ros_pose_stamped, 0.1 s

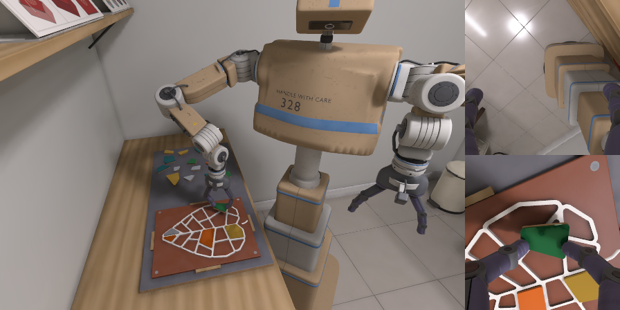R 289 -247 68, 0 0 -100, -28 96 0, 35, tips 0 -23 146, 0 29 146. L 324 261 284, 0 0 -100, 0 -100 0, 126, tips 0 75 146, 0 -74 147. Base. Camera 868 157 753, -72 -42 -55, -49 87 -3
right_pose: {position: {x: 0.2887, y: -0.2467, z: 0.0678}, orientation: {x: 0.144, y: -0.990, z: 0.000, w: 0.001}}
right_gripper: {position: 0.0353}
right_thumb: {thumb_x: 0.0000, thumb_y: -0.0229, thumb_z: 0.1459}
right_index: {index_x: 0.0000, index_y: 0.0290, index_z: 0.1464}
left_pose: {position: {x: 0.3241, y: 0.2612, z: 0.2843}, orientation: {x: 1.000, y: 0.001, z: -0.001, w: 0.000}}
left_gripper: {position: 0.1261}
left_thumb: {thumb_x: 0.0000, thumb_y: 0.0746, thumb_z: 0.1460}
left_index: {index_x: 0.0000, index_y: -0.0740, index_z: 0.1466}
base: {forward: 0.0000, left: 0.0000, turn_left: 0.000}

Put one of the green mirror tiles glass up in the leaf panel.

right_pose: {position: {x: 0.3152, y: -0.2314, z: 0.0674}, orientation: {x: -0.021, y: -1.000, z: -0.001, w: -0.002}}
right_gripper: {position: 0.0203}
right_thumb: {thumb_x: 0.0000, thumb_y: -0.0106, thumb_z: 0.1417}
right_index: {index_x: 0.0000, index_y: 0.0122, index_z: 0.1415}
left_pose: {position: {x: 0.3243, y: 0.2613, z: 0.2842}, orientation: {x: 1.000, y: 0.001, z: -0.001, w: 0.000}}
